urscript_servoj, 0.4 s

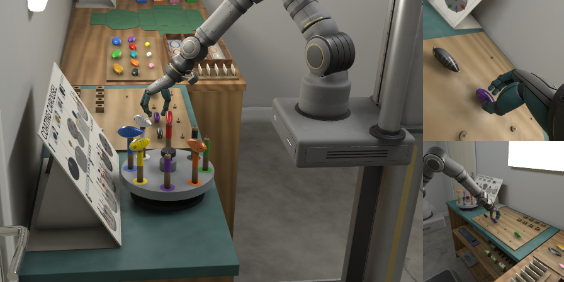R joints 64 45 36 108 0 4 -43, 494 -197 42, 1 0 -100, 100 1 1, 25, tips 12 21 104, 20 59 105, 5 58 105. Torso joints 583. Base. Camera 619 1561 785, -15 -89 -43, -99 14 5
servoj([1.1093, 0.7823, 0.6269, 1.8874, 0.0046, 0.0689, -0.7584])
rq_move(176)
set_thumb([0.012, 0.021, 0.104])
set_index([0.020, 0.059, 0.105])
set_middle([0.005, 0.058, 0.105])
set_torso([0.583])
set_base([0.000, 0.000, 0.0000])

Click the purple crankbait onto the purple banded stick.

servoj([1.1056, 0.7877, 0.6232, 1.8861, 0.0032, 0.0650, -0.7593])
rq_move(200)
set_thumb([0.012, 0.025, 0.104])
set_index([0.020, 0.054, 0.105])
set_middle([0.005, 0.054, 0.105])
